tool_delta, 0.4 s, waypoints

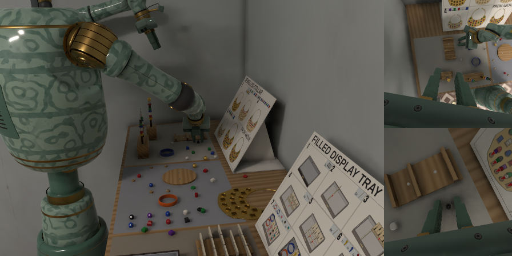R 4 573 1525, 5 87 49, 100 0 -9, 23. L -160 183 1643, 38 92 -10, -24 0 -97, 26. Base. Camera 591, -1 32 95, 100 4 0

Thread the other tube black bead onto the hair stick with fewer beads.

R499500503500500500485 L500500500 B500500500
